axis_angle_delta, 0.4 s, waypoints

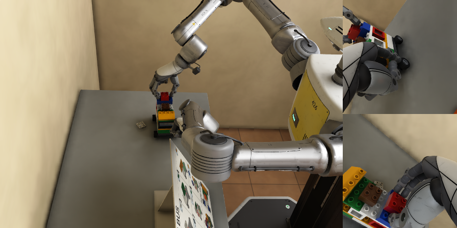R 569 -294 143, 0 0 -100, 100 6 0, 39, tips 14 23 134, 26 78 135, 7 78 135, -11 45 64. L 520 -132 37, 34 1 -94, -20 98 -7, 0, tips 27 -85 102, 31 -120 131, 5 -44 70, -11 -41 63. Base. Camera 641 878 1076, -7 -75 -66, -100 4 6

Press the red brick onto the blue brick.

right position: 0.0 0.0 2.5; gripper: 3.7; thumb: 0.0 0.1 0.0; index: 0.0 -0.1 0.0; middle: 0.0 0.0 0.0; ring: 0.0 -0.2 0.7
left position: 0.0 0.1 -0.2; rotation: 0.98 -0.03 0.18 0.6; thumb: 0.0 0.0 0.1; index: 0.1 0.5 0.1; middle: 0.0 0.0 -0.1; ring: 0.0 0.0 0.0
base: 0.0 0.0 0.0
